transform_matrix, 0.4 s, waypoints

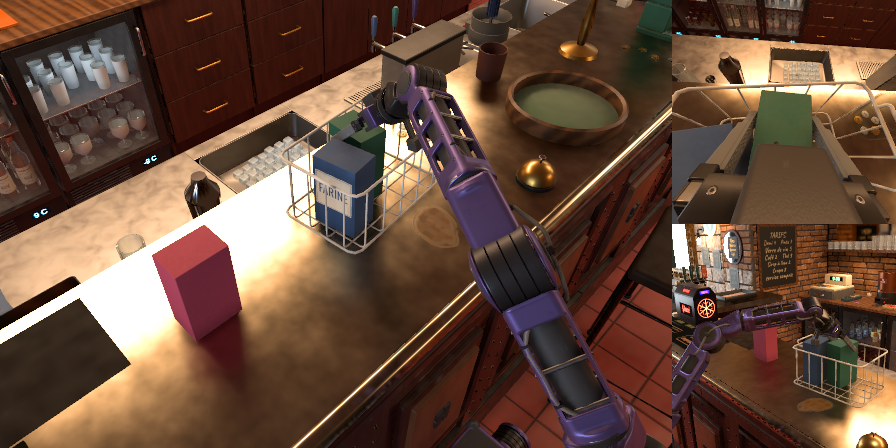R 732 -162 158, 69 -5 -72, -6 -100 1, 77. Camera 85 501 797, 52 -49 -70, -69 -72 -1
matrix: 0.717 -0.065 0.694 0.732 -0.039 -0.998 -0.052 -0.162 0.696 0.010 -0.718 0.158; gripper: 0.077

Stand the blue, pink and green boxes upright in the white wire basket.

matrix: 0.720 -0.063 0.691 0.706 -0.035 -0.998 -0.055 -0.155 0.693 0.015 -0.721 0.202; gripper: 0.079
